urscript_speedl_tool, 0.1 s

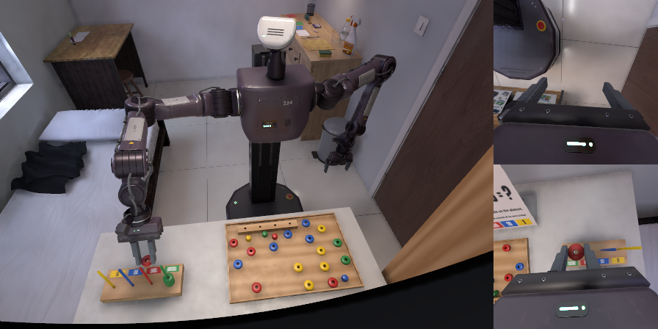R -300 720 329, 5 87 -50, -100 0 -9, 30. L 482 1052 990, 0 100 0, 99 0 12, 110. Base. Camera 1697, -1 71 70, 100 1 0

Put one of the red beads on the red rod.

speedl(in_tool([-0.040, 0.079, 0.057, 0.00, 0.00, 0.00]), a=5) # right
rq_move(254) # right
speedl(in_tool([0.001, -0.003, -0.002, 0.00, 0.00, 0.00]), a=5) # left
rq_move(0) # left
set_base([0.000, 0.000, 0.00])
